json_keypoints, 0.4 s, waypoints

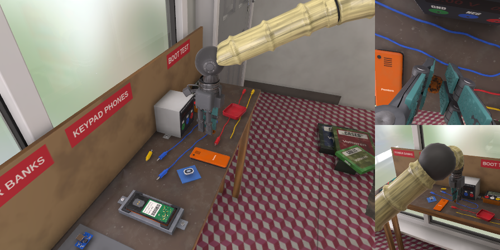R 761 -356 836, 0 1 -100, -2 -100 -1, 19. Camera 458 254 1343, 43 -68 -59, -85 -52 -2
{"arm": {"points": [761.3, -356.9, 956.0, 761.7, -336.0, 836.2, 760.8, -375.1, 835.7]}}

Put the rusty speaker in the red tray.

{"arm": {"points": [745.6, -495.6, 950.7, 746.4, -477.1, 830.8, 743.6, -512.7, 830.6]}}
